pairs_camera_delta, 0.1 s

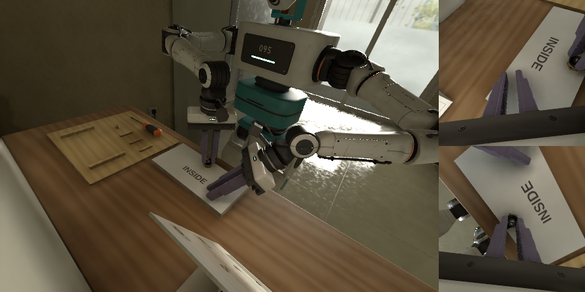R -34 39 622, -9 81 58, -99 1 -16, 17. L -19 123 531, -78 52 36, 0 -57 82, 16. Base. Camera 438, 11 -82 -57

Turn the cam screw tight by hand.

R: position x=-1 y=+1 z=+0 rotation rx=+2.7 ry=-22.3 rz=-15.9 | L: position x=+1 y=+6 z=+5 rotation rx=+0.1 ry=+0.5 rz=-0.9 | base forward=+0 left=+0 turn_left=+0.0
